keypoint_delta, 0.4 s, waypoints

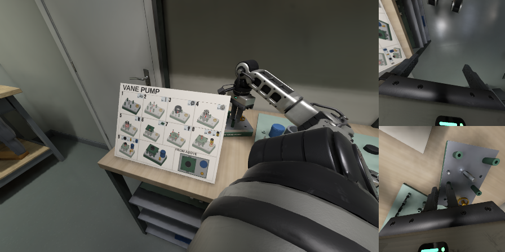R 206 328 509, 0 100 1, -40 -1 92, 20. L -309 150 104, 0 100 0, -62 0 -79, 110. Base. Head -52 36. Camera 438, 0 59 81, 100 0 0

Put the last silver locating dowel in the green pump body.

R618510454495500491508500504 L500500500 B500500500 E500500
